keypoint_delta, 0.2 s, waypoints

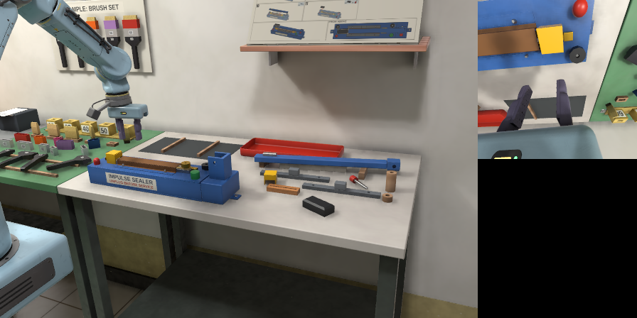R -343 341 1145, 1 100 0, -95 0 31, 42. Base. Camera 454, -2 35 94, 100 5 0

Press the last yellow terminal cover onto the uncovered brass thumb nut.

R527523533502500505499500494
